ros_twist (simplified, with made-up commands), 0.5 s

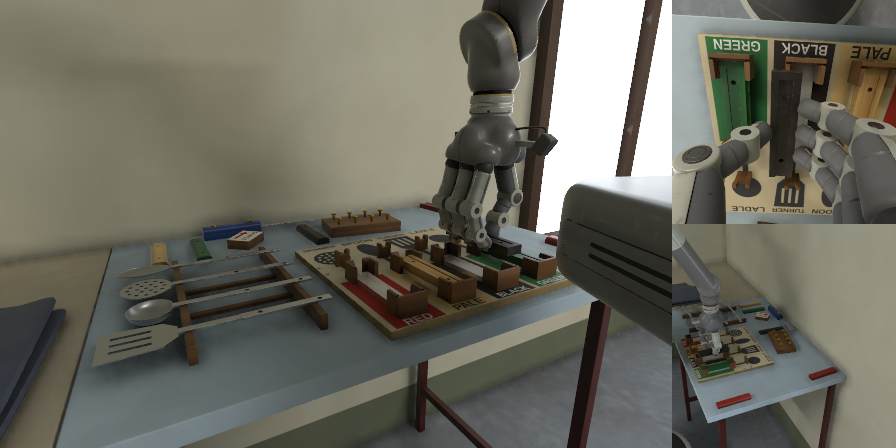R 409 127 80, 1 0 -100, -41 91 0, 24, tips 0 -25 176, 30 22 178, 0 22 178, -30 22 178. Camera -166 371 248, 97 -2 -26, -3 -100 -2

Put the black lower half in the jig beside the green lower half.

twist: {linear: {x: -0.024, y: 0.031, z: -0.020}, angular: {x: 0.00, y: 0.00, z: 0.00}}
gripper: {position: 0.009}
thumb: {thumb_x: 0.000, thumb_y: 0.000, thumb_z: 0.000}
index: {index_x: 0.000, index_y: 0.000, index_z: 0.000}
middle: {middle_x: 0.000, middle_y: 0.000, middle_z: 0.000}
ring: {ring_x: 0.000, ring_y: 0.000, ring_z: 0.000}
